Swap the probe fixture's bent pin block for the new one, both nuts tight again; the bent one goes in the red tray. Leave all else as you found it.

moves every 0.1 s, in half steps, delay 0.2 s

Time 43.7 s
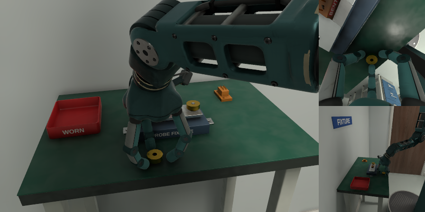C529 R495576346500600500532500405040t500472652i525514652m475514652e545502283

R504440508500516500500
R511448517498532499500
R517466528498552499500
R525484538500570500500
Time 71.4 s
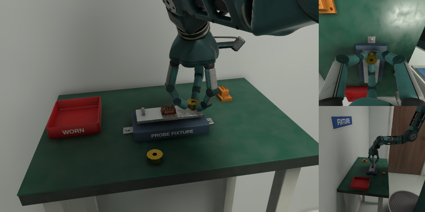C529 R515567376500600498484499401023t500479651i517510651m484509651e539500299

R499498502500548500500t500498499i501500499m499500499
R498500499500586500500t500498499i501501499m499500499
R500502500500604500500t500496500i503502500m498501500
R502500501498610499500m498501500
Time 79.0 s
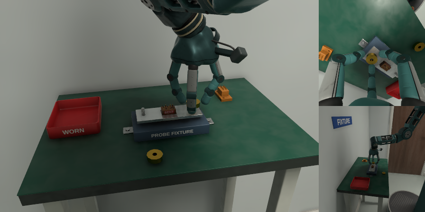C529 R515566376500600500401500485037t500473652i523513652m477513652e527491318

R500500500500452500500t500503498i495497497m505497497
R499500497500412500500t500508495i486492491m513492492
R499502497500394500500t500516490i477487484m522487484
R501500498500388500500t500522488i472484480m528484480
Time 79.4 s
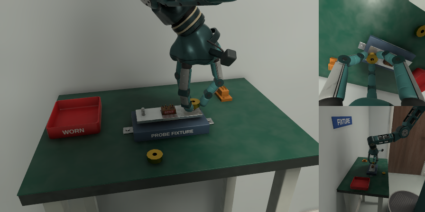C529 R515566377500600500402500482025t500479653i518510653m483510653e529493315

R501498498500388500500t500522488i471483479m529484479
R501498498502388501500m528484480
R501500498502390501500
R501500498503400499500
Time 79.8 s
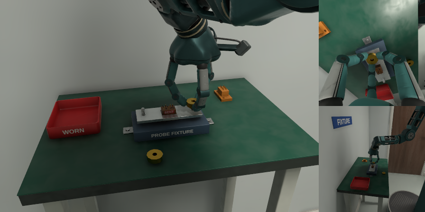C529 R515566377500600499437499422022t500481651i517510652m484509651e534498305

R503498499503418499500
R502494501502452501500
R502492501
hold
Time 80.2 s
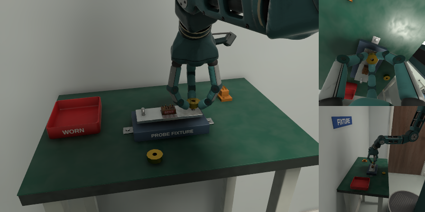C529 R515566376501600499505499400022t500481651i517510652m484509651e540500298

hold
R500498500
hold
hold
hold
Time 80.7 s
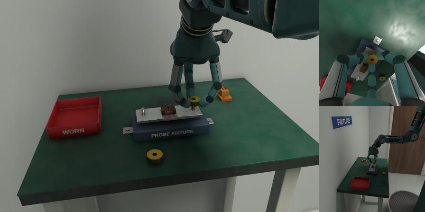C529 R515565376500600500512500401022t500481651i517510652m484509651e540500298

R500494500t500519490i473484481m526486483
R501486498t500518490i474485482m525487484
R500478493t500517491i475485483m524488485
R502472482i476486484m523488486
R503474456500502500500t500516492m522488486
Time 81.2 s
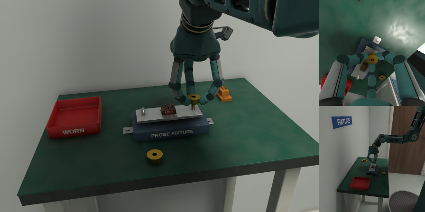C529 R515563376500600500512500401022t500481651i517510652m484509651e540501297

R503480433500506500500m522489486
R505492412500506500500i477486485m522489487
R505504405500506500500t500515492m522489487
R505524420500506500500m522489487
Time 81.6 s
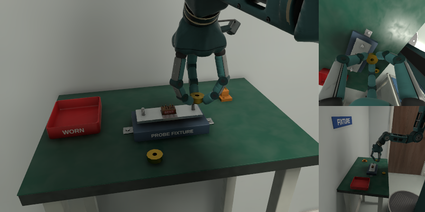C529 R516558365500600500509500400022t500481651i517510652m484509651e543502289

R503540445m522489487
R501556472498502499500m521490488
R501562491t500515493m521490488
R500556500m521490488
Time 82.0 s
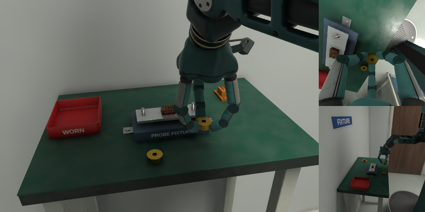C529 R517564350500600500506500400023t500481651i517510652m484509651e550502275

R500544500m521490488
R500526500m521490488
R500512500t500512494i482489489m516492491
R500504500t500504498i494496497m506497497
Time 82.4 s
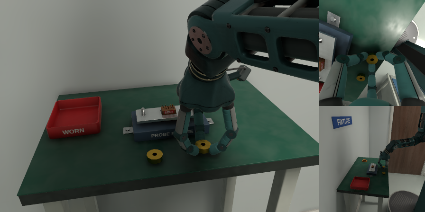C529 R517576349501600500506499400023t500480651i517510652m484509651e549502276

R500502500t500499500i501500500m499500500
Rt500499500
Rt500498500i501501500m499501500
Rt500498500i501501500m499501500
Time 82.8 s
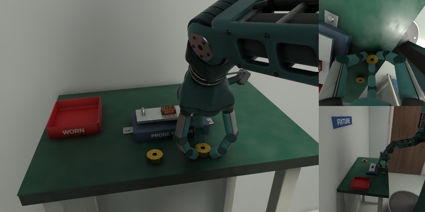C529 R517577349500600500506500400027t500479651i519511652m482510652e549502276

Rt500495500i504502500m495503500
Rt500495501i504502500m495503500
Rm495503500
Ri502501500
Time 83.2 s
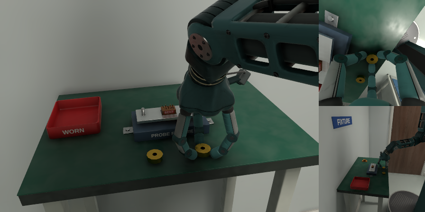C529 R517577349500600500506500400033t500475651i522513652m479512652e549502276

hold
Rt500499500
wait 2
R500490500t500494500i505503500m495503500
R500476500t500488500i510506500m490506500
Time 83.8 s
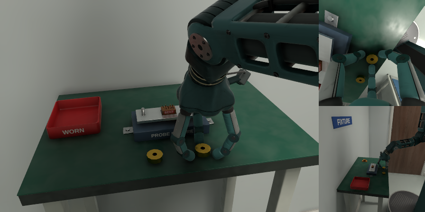C529 R517577349500600500506500400040t500472652i524514652m476514652e549502276

R500454500t500487500i511507500m489506500
R501440503500504500500
R498440511500518500500
R496450521500536500500
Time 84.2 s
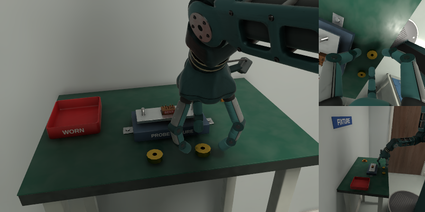C529 R517568350500600500504500400065t500459652i535520653m465520652e550502275

R493468536500556500500
R491484549500574500500
R491494557498586499500
R491500557498590499500
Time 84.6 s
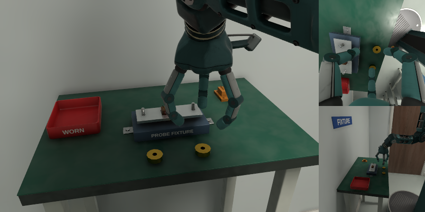C529 R516560357500600500465500406068t500458652i536521653m464521652e545502284

R491500557500590500500
R493500555500588500500
R493502551500580500500
R493504543500568500500
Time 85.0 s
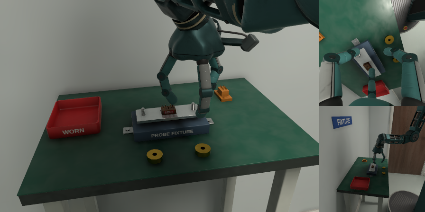C529 R514560369500600500414499449068t500458652i536521653m464521652e533498303

R495506530500548500500
R499506516501528498500
R499504504
R499500502500502500500
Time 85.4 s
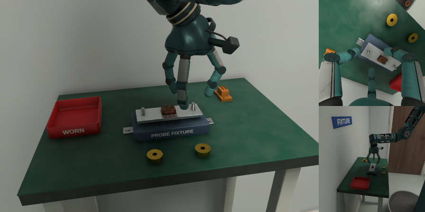C529 R513561376500600500401500485068t500458652i536521653m464521652e527493316

hold
R500500500
hold
hold
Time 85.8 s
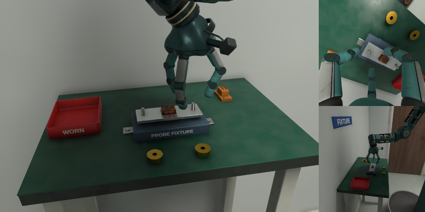C529 R513561376500600500401500486068t500458652i536521653m464521652e527492317

hold
R500502500
R500508500
R500518500
R500528500
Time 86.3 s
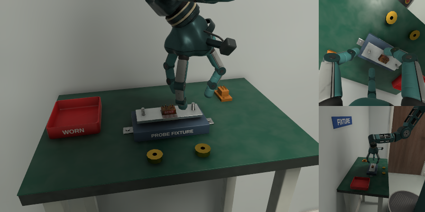C529 R513562376500600500401500485068t500458652i536521653m464521652e527492317

R500532500
R500532500t500502500i497499500m502499500
R500522500t500508500i493496500m507496500
R500512500t500512500i490494500m510494500
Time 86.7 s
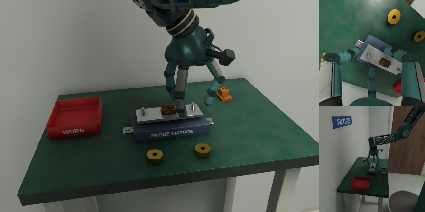C529 R513568376500600500401500485068t500458652i536521653m464521652e526491318

Rt500512500i489494500m510494500
Rt500499500i498499499m501499500
Rt500502498i491495496m508496497
Rt500508496i484491493m515491494
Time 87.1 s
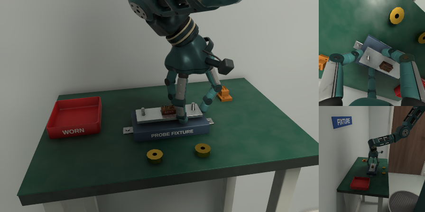C529 R513570376500600500401500485053t500468653i531518654m469518653e525491319

Rt500513495i480488492m520489492
hold
R500500500t500510497
Ri480489492
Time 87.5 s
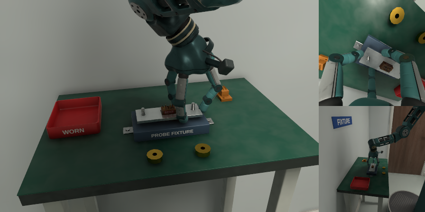C529 R513570376500600500401500485051t500469651i530518652m469518652e526491319

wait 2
R500494500
R500486500
R500476500
R501466498
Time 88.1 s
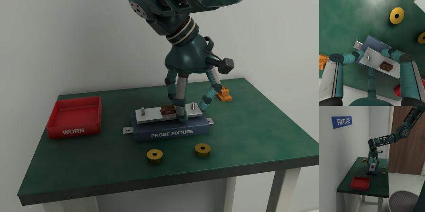C529 R513569376500600500401500485051t500470651i530517652m469518652e526491318

R501458498
R501456496
R502462482i479489492m520490492
R505472463i479490492m520490492
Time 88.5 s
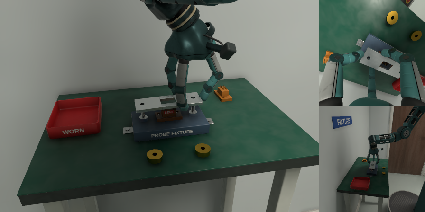C529 R513562376500600500401500485051t500470651i530517652m469518652e527492317

R509482439i479490492m520490492
R512492419i479490492m520490492
R515500412500502500500i479490492m520490492
R513508418i479490492m520490492
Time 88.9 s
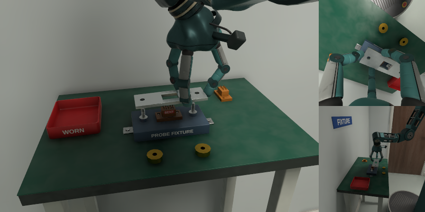C529 R515556363500600500401500485051t500470651i530517652m469518652e532498305

R509524439i479490492m520491492
R505538463i479490492m520491492
R502544482i479490492m520491492
R501546496i479490492m520491492
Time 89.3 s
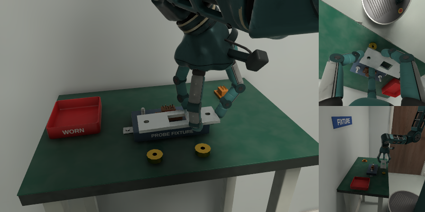C529 R517561350500600500401500486051t500470651i530518652m469518652e538501293

R500536500499500502500i479491492m521491492
R500520500i479491492m521491492
R500508500i479491492m521491492
Ri478491492m521491492
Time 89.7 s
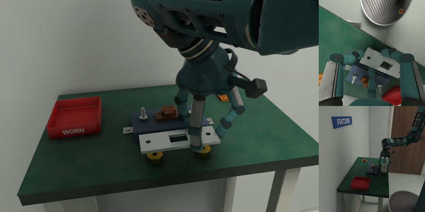C529 R517569349500600500401500486051t500470651i530518652m470518652e538501293

Ri478491492m521492492
Ri478491492m521492492
Ri478491492m521492492
Ri478491492m521492492
Ri478491492m521492492
Ri478491492m521492492
R500500500i478492492m521492492
R500506500i478492492m521492493
R500512500501500503500i478492492m521492493
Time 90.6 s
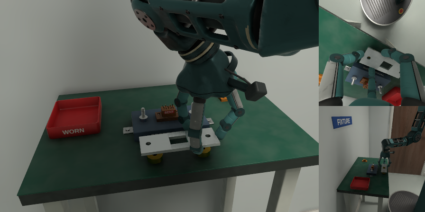C529 R517569349500600500401500486051t500470651i530518652m470518652e537501294

R501520498i478492492m521493493
R503524499502500504500t500508497i478492492m522493492
R502518501i478492492m522493492
R500510500t500506498i483494494m516494495
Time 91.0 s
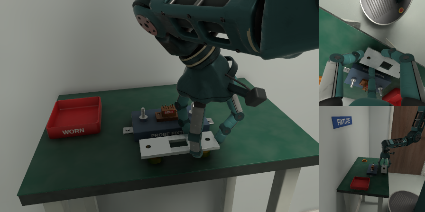C529 R517573349498600500401499486051t500470651i530518652m469518652e538501293

R500504500t500502500i494498499m506498499
Rt500499500i501500500m499500500
Rt500499500
Rt500498500i501501500m499501500
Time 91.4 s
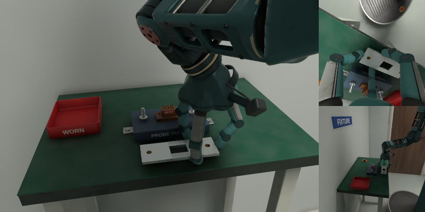C529 R517575349498600501401498486052t500469651i531518652m469518652e538501293

Rt500498500i502501500m499501500
Rt500493500i505503500m496503500
Rt500492501m495503500
Rt500493501i503501500m497502500
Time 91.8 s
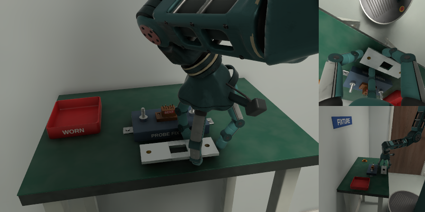C529 R517575349497600501401498486057t500467651i533519652m467519652e538501293

hold
hold
Rt500499500
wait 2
R500492500t500505500i495497500m505497500
R500480500t500511500i490494500m510494500
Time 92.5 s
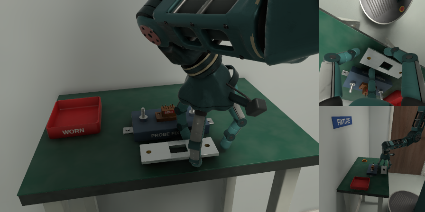C529 R517575349497600501401498486068t500458652i537521652m463521652e538501293

R500464500t500511500i490494500m510494500
R497450505t500511500i490494500m510494500
R490448519t500501500i497498499m503498499
R477454538498498499500t500506498i491495497m509495497
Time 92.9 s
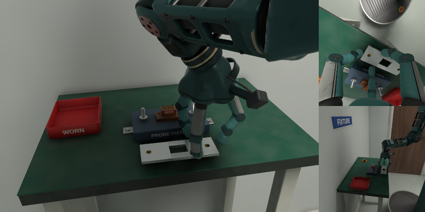C529 R517569349497600501401498486047t500469652i527516652m472516652e538501293

R464468562t500503500i497498500m503498500
R453484582499500497500t500503499i496498499m504498499
R452494583499500497500t500508498i491495497m509495497
R458498575499500497500t500499501i501501501m499501501
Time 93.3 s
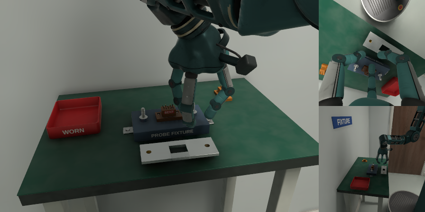C529 R511560359498600500401498485033t500475651i521512651m479512651e530497305

R470500552t500502500i496498499m504498499
R483500530t500497502i505503503m496502503
R492502512i503502502
hold
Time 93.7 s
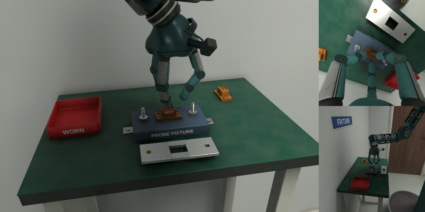C529 R504560373500600500401500486027t500477651i518510651m482511651e523491316

hold
hold
hold
R500502500
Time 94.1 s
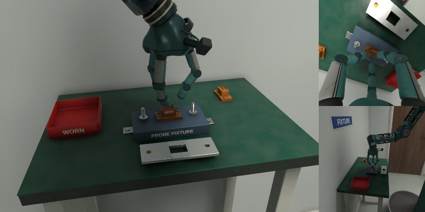C529 R503560374500600500401500486032t500475652i521512653m480512653e521490318

R500506500
R502516501500498500500
R502524501
R500528500
R500528500t500503500i497498500m503498500
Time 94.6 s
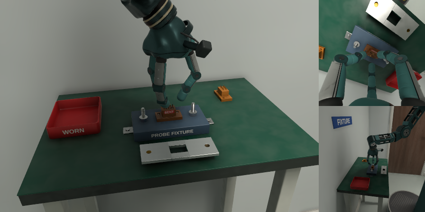C529 R503562374500600500401500485032t500475652i521512653m480512653e521490318

R500520500t500508500i492496500m505497500
R500510500t500511500i495497500
R500504500t500505500i495497500m505497500
Rt500501499i495497498m505497498
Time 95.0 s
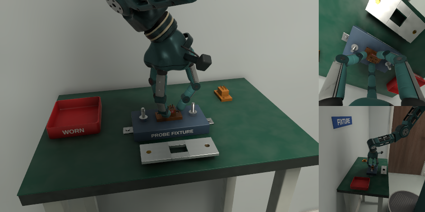C529 R503568375500600500401500485023t500481653i517510653m482510653e520488320

Rt500506496i489494494m511494494
Rt500511494i483491490m517491490
Ri485491491m515491491
Rt500509496
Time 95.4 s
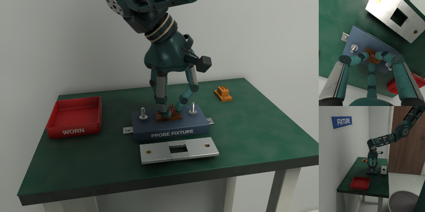C529 R503568375500600500401500485020t500483652i516509653m484509653e520488320

hold
Rt500509496i485492492m515492492
Ri485492492m515492492
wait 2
R500494500i484492491m516492491
R500484500
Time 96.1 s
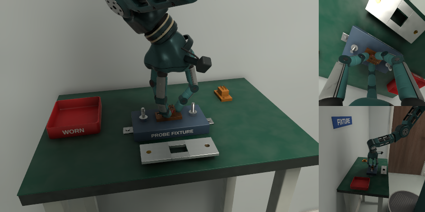C529 R503568375500600500401500485019t500484652i515509652m484509652e520488320

R501472498t500510495i483491491m517491491
R498462499i483491491m517491491
R493452500500496500500i483491490
R483446503498488499500t500510495i483491490m517491490
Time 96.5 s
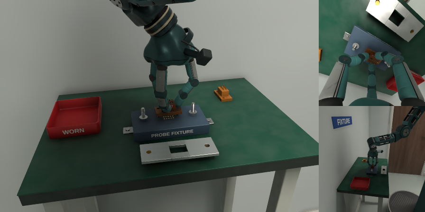C529 R503564374500600500401500485019t500484652i515509652m484509652e521489319

R462444506498474499500
R437442511500460500500
R416440514500448500500
R404438518500438500500
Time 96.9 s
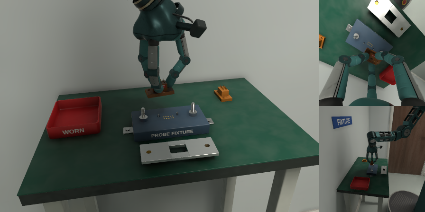C529 R497552375500600500404500471018t500484651i515509652m484509652e520490318

R398440517500434500500
R398440517502434501500i482491490m518491490
R398440517502434501500i482491490m518491490
R401440516500436500500i482491490m518491490
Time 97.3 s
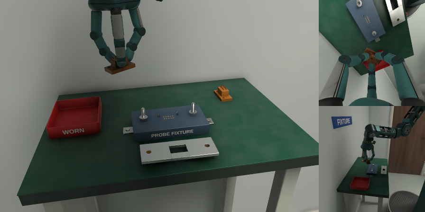C529 R473537380500600500432500427018t500484651i515509652m484509652e507482320

R408444516500440500500i482491490m518491490
R422454513501448503500i482491490m518492490
R444468509501462503500i482491490m518492490
R467478507500478500500i482492490m518492490
